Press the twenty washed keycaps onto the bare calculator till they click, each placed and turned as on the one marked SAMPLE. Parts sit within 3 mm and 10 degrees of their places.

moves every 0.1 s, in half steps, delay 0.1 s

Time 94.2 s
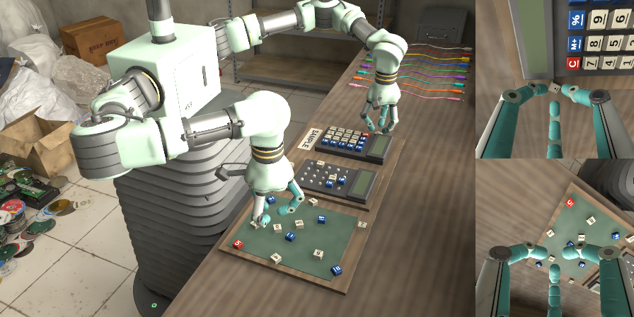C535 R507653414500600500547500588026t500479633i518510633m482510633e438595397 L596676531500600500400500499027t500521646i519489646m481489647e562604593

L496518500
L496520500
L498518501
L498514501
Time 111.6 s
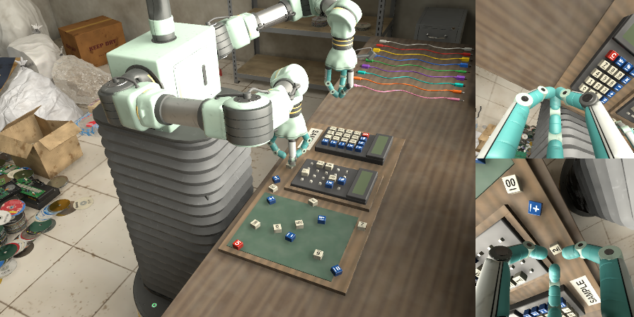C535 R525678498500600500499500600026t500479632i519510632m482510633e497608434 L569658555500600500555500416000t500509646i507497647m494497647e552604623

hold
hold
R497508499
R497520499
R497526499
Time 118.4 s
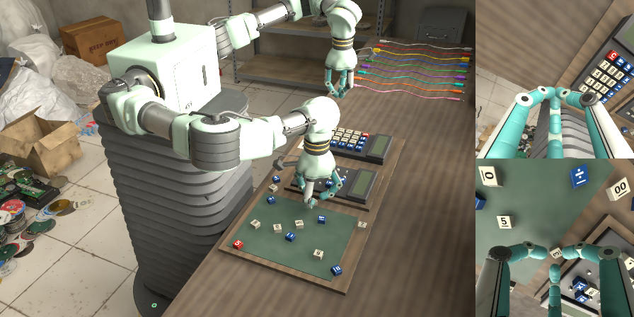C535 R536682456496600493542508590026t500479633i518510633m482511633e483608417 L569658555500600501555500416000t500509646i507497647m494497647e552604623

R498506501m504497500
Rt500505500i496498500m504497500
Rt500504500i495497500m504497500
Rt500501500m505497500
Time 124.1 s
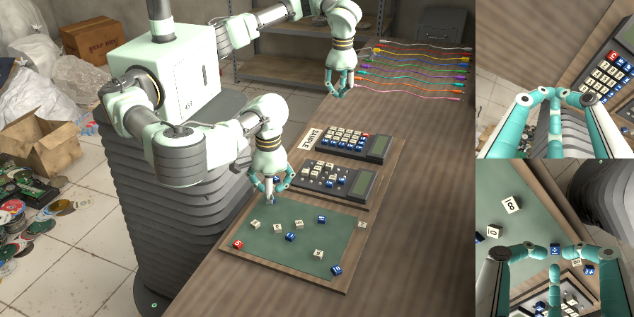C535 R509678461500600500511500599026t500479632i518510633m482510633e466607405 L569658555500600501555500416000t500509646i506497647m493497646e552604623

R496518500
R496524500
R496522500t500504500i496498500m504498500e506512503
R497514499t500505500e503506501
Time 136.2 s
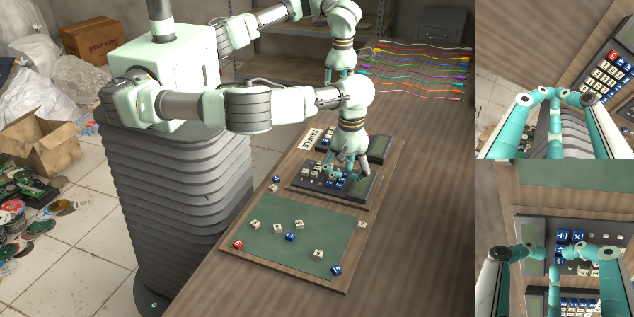C535 R559675466500600500436500577026t500479632i518510632m481511633e496603433 L569658555500600500555500416000t500508646i506497647m494497647e552604623

R501506356500444500500
R501506356498442501500 Li496503497
R502508362497444499500
R500508400499458498500
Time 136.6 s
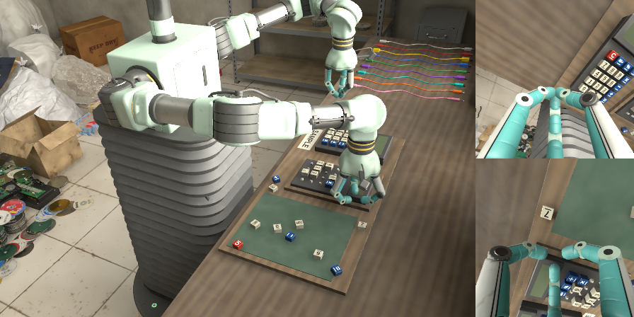C535 R560677440500600500414500550026t500479632i518510632m481511633e491604427 L569658555500600501555500416000t500508646i507497646m494497647e552604623

R499506444 Lm504503497
hold
hold
hold
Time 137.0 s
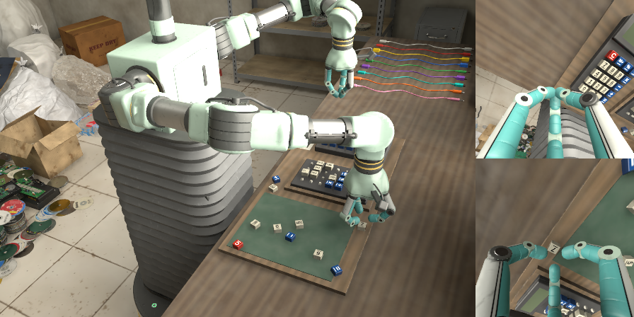C535 R560678433501600500409501541026t500479632i518510632m481511633e490605425 L569658555500600501555500416000t500508646i507497646m494497647e552604623

hold
R496498500
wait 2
R496510500
R496520500501500502500
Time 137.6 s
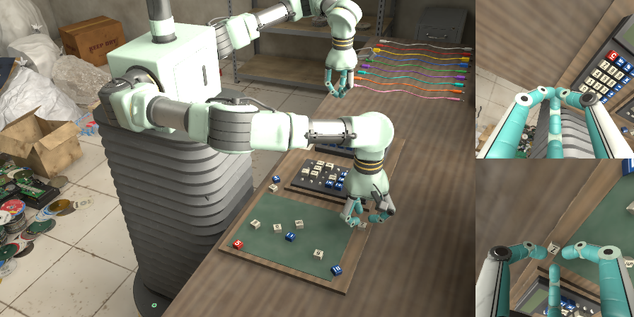C535 R560678433501600500409501541026t500479632i518510632m481511633e490606425 L569658555500600501555500416000t500508646i507497646m494497646e552604623

R496528500
R497526499t500505500i496498500m504498500
R498518501m505497500
Rt500505500i496498500
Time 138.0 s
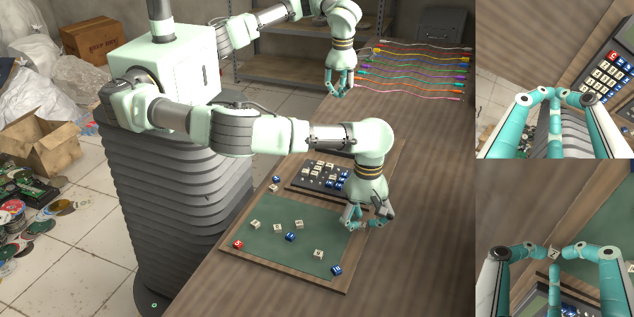C535 R560683433500600500409500541021t500482632i516509633m484509633e491609425 L569658555500600501555500416000t500508646i507497646m494497646e552604623

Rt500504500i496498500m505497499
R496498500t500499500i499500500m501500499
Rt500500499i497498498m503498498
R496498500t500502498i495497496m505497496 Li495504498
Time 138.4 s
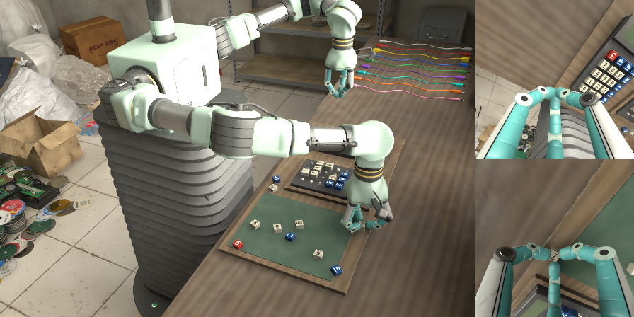C535 R560683434500600500409500541017t500484632i514508633m486508633e491609425 L569658555500600500555500416000t500508646i507497646m494497646e552604623

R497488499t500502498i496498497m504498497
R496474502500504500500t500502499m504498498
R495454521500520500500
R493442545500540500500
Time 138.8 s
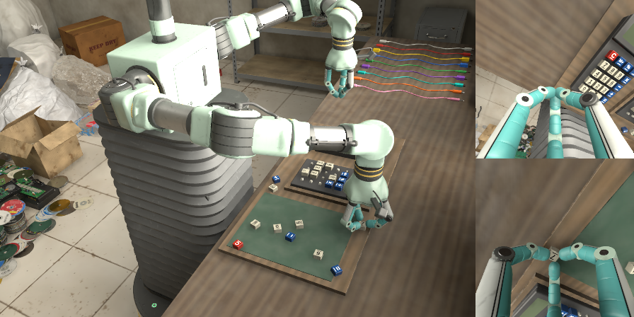C535 R560680434500600500410500544017t500483632i514508632m486508632e491607426 L569658555500600501555501416000t500508646i507497647m493497647e552604623

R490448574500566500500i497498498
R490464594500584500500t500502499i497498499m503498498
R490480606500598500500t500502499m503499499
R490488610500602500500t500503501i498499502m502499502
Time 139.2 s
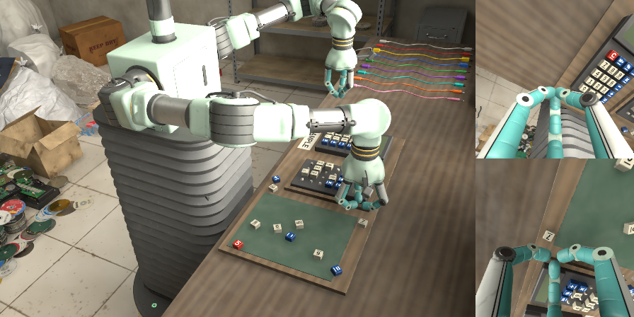C535 R559674445500600500430500571009t500486631i510506630m490505630e492602428 L569658555500600500555500416000t500508646i506497647m493497647e552604623

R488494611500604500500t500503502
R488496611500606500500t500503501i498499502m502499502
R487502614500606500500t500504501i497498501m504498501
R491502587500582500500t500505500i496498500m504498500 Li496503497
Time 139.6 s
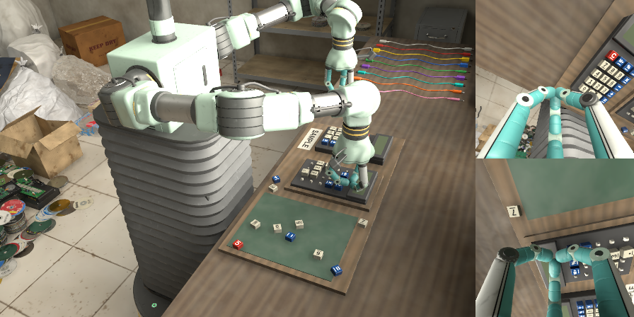C535 R558673463500600500480500598004t500489632i509505632m492505633e496602433 L569658555500600501555500416000t500508646i506497647m493497647e552604623

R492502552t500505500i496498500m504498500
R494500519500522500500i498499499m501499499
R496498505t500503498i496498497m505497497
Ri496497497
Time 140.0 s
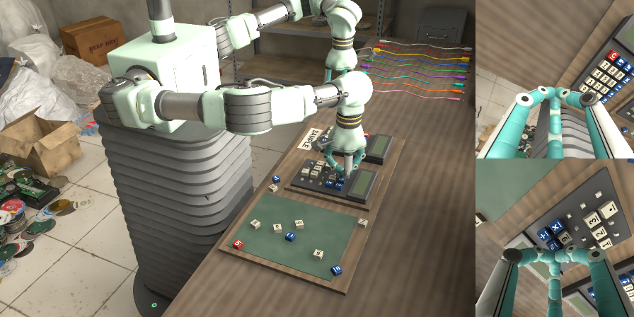C535 R557674472500600499509501600000t500492634i507504634m493504634e498603436 L569658555500600500555500416000t500508646i507497647m493497647e552604623

hold
hold
R497486499t500501498i497499498m503498497
R497478495502496499500t500496499i503502499m497501498
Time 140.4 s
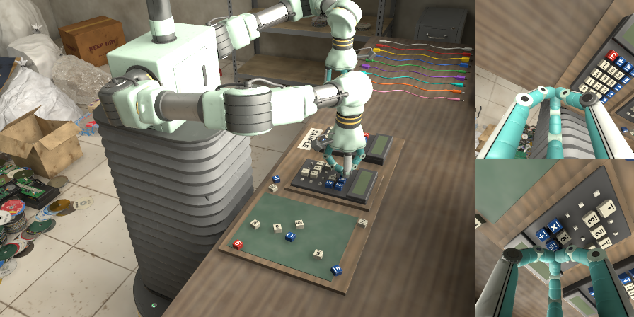C535 R557673472500600499509501600000t500492633i507504633m494504634e498603436 L569658555500600500555500416000t500508646i507497647m493497646e552604623

R498480476502480499500t500489500i509505499m490505499
R500494450502460499500t500487501i511507500m488507499
R505508417500434500500t500491500
R509516395500416500500
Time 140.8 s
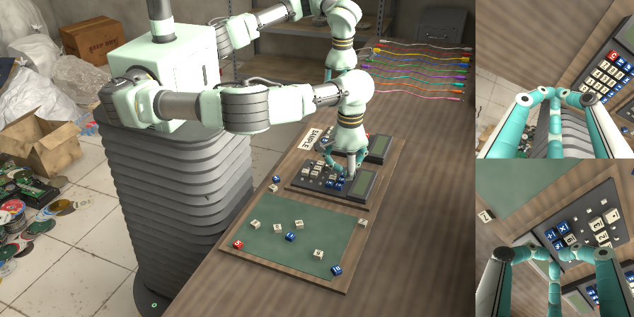C535 R558672466500600500491500600022t500480633i516509632m484509632e496602433 L569658555500600500555500416000t500508646i507497647m493497646e552604623

R510520381500404500500i502501500
R509522374499398498500
R508522373499394498500
R507522380499400498500
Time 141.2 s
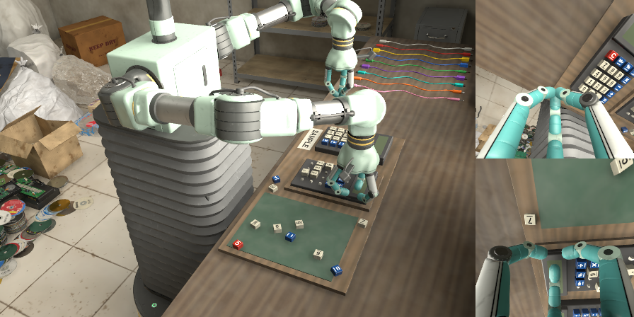C535 R560676447500600500441500581026t500479632i518510632m482511632e492604428 L569658555500600501555500416000t500508646i507497647m493497646e552604623

R503518414500426500500
R502510453
R498504483
hold
